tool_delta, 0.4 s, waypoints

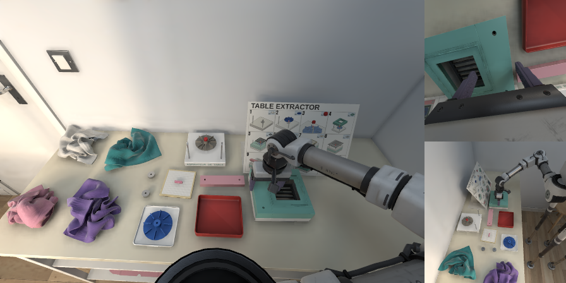R 187 593 353, 0 100 1, -100 0 1, 84. Base. Head 2 46. Camera 678, 0 72 70, 100 0 0

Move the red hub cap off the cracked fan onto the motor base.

R471523458500501476500 E500500
